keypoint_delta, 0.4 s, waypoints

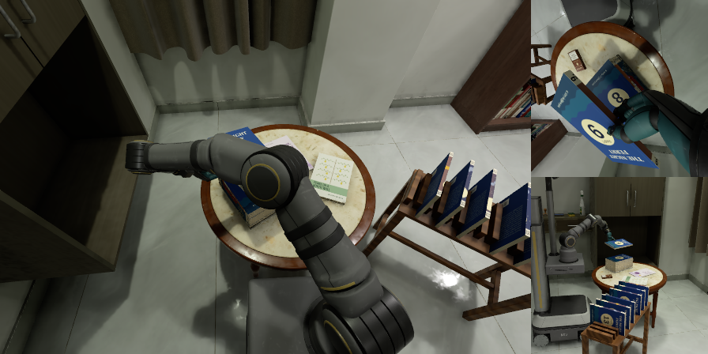R -103 525 443, 83 7 55, -6 100 -4, 6, tips 13 29 104, 21 48 105, 5 47 105. Base. Camera 1233, 0 80 60, 100 0 0

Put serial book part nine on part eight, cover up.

R501500500500504500500493501t501521491i498494498m499491495 B497507511
